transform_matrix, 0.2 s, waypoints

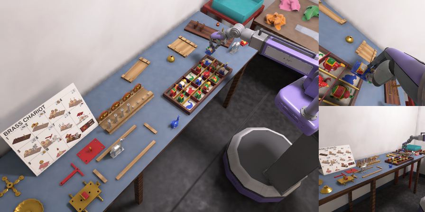R 666 217 158, 4 1 -100, 97 25 4, 12, tips 15 32 122, 23 60 122, 6 58 123, -7 28 65, -17 31 59. Base. Camera -262 1301 1405, 46 -34 -82, -53 -84 5
matrix: -0.252 0.967 0.040 0.666 0.968 0.251 0.009 0.217 -0.001 0.041 -0.999 0.158; gripper: 0.012; thumb: 0.015 0.032 0.122; index: 0.023 0.060 0.122; middle: 0.006 0.058 0.123; ring: -0.007 0.028 0.065; little: -0.017 0.031 0.059
base: 0.000 0.000 0.000

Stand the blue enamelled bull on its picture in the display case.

matrix: -0.250 0.967 0.039 0.666 0.968 0.250 0.006 0.217 -0.004 0.039 -0.999 0.136; gripper: 0.000; thumb: 0.017 0.050 0.116; index: 0.023 0.052 0.121; middle: 0.006 0.049 0.119; ring: -0.008 0.028 0.063; little: -0.016 0.031 0.060
